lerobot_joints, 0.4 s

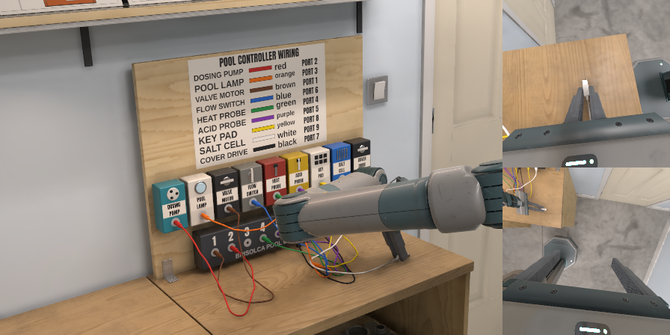R joints -9 135 43 93 -41 108 -147, 424 -378 560, 0 0 -100, 0 -100 0, 128. L joints 73 29 -86 102 82 -65 -17, 578 -4 18, 1 -42 -91, -100 -2 0, 14. Torso joints 667. Base. Camera -643 1184 783, 82 -49 -29, -53 -85 -5
{"right_j1.pos": -9.4, "right_j2.pos": 134.7, "right_j3.pos": 42.6, "right_j4.pos": 93.2, "right_j5.pos": -41.4, "right_j6.pos": 108.2, "right_j7.pos": -147.0, "right_grip.pos": 100, "left_j1.pos": 73.1, "left_j2.pos": 29.0, "left_j3.pos": -86.3, "left_j4.pos": 102.4, "left_j5.pos": 81.7, "left_j6.pos": -64.7, "left_j7.pos": -17.4, "left_grip.pos": 11, "t1.pos": 667.1, "forward.pos": 0.0, "left.pos": 0.0, "turn_left.pos": 0.0}

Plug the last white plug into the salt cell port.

{"right_j1.pos": -9.4, "right_j2.pos": 134.7, "right_j3.pos": 42.6, "right_j4.pos": 93.3, "right_j5.pos": -41.4, "right_j6.pos": 108.2, "right_j7.pos": -147.0, "right_grip.pos": 100, "left_j1.pos": 75.9, "left_j2.pos": 32.3, "left_j3.pos": -84.2, "left_j4.pos": 105.4, "left_j5.pos": 85.3, "left_j6.pos": -67.5, "left_j7.pos": -17.8, "left_grip.pos": 0, "t1.pos": 667.0, "forward.pos": 0.0, "left.pos": 0.0, "turn_left.pos": 0.0}
